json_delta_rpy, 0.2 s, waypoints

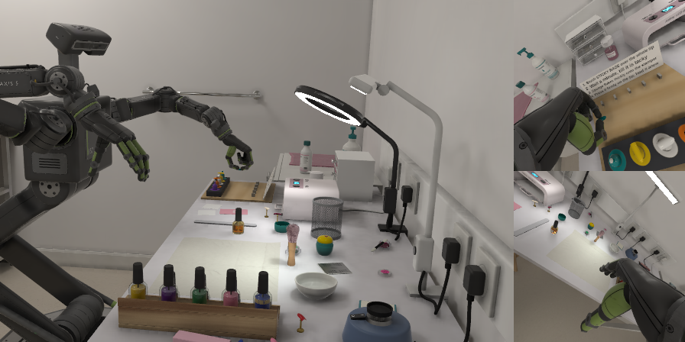R 342 -477 203, 0 0 -100, 100 0 0, 96, tips 15 -12 123, 21 106 124, 4 106 125, -13 107 122, -28 104 102. L 520 284 56, 4 -14 -99, -100 -10 -2, 0, tips 17 -36 106, 19 -54 108, 6 -43 70, -10 -41 62, -22 -40 56. Base. Camera 741 -1560 455, -9 97 -21, 100 9 3

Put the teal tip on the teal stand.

{"right": {"position": {"x": -0.1, "y": 0.1, "z": 0.1}}, "left": {"position": {"x": -13.5, "y": -0.4, "z": 1.6}, "thumb": {"thumb_x": 0.3, "thumb_y": -1.8, "thumb_z": -0.5}, "index": {"index_x": 0.5, "index_y": 2.1, "index_z": -1.2}, "middle": {"middle_x": 0.0, "middle_y": -0.1, "middle_z": -0.4}, "ring": {"ring_x": -0.1, "ring_y": 0.1, "ring_z": -0.7}, "little": {"little_x": 0.9, "little_y": -0.1, "little_z": -0.7}}, "base": {"forward": 0.0, "left": 0.1, "turn_left": 0.0}}
